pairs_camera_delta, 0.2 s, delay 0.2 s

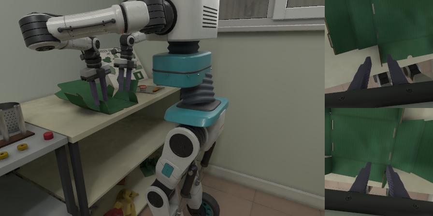R -210 -103 1167, -11 96 25, 56 -15 81, 40. L -286 -36 994, 4 88 48, 56 -42 71, 40. Base. Camera 1143, -1 -94 -33

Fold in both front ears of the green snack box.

R: position x=-74 y=-21 z=+54 rotation rx=+11.8 ry=-0.6 rz=+4.3 | L: position x=+1 y=+9 z=-6 rotation rx=+1.0 ry=-5.7 rz=+13.5 | base forward=+0 left=+0 turn_left=+0.0
